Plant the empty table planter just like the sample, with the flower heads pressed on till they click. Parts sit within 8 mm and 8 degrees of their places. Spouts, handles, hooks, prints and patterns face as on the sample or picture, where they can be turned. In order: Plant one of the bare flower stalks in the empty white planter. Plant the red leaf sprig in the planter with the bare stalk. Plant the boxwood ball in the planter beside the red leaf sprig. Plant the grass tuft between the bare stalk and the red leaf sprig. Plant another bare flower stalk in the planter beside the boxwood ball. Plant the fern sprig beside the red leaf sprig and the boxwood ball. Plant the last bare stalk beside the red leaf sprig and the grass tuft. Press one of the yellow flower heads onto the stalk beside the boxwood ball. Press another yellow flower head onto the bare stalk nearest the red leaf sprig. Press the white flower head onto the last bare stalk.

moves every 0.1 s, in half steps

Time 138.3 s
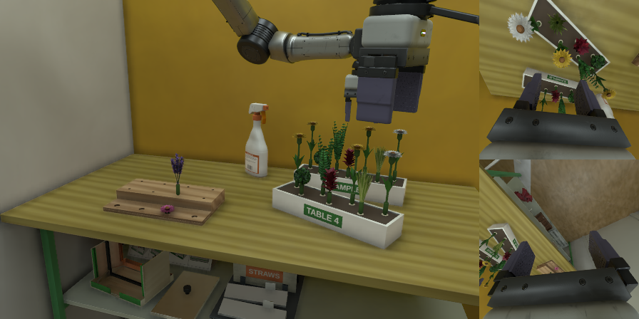C517 R548522365500600500437500422094e470455350 L579546485500600500404500529057e514497534

hold
hold
hold
hold
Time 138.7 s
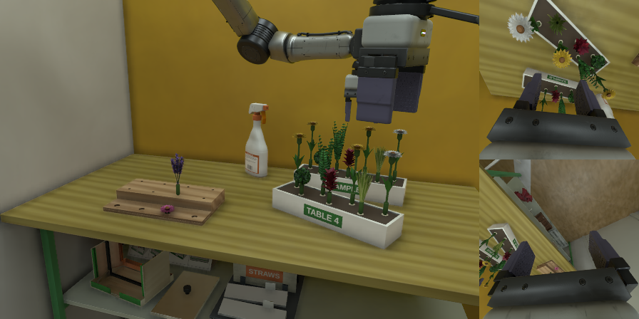C517 R548522365500600500437500422094e470455350 L579546485500600500404500529057e514497534

hold
hold
hold
hold
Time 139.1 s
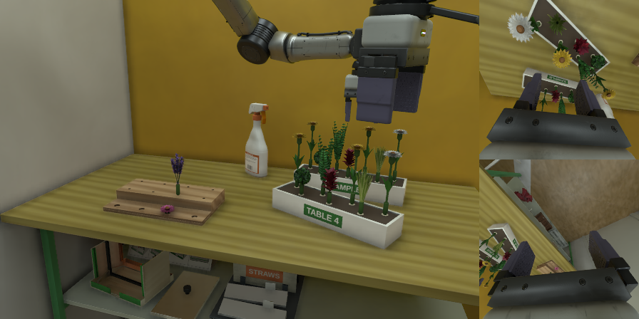C517 R548522365500600500437500422094e470455350 L579546485500600500404500529057e514497534

done
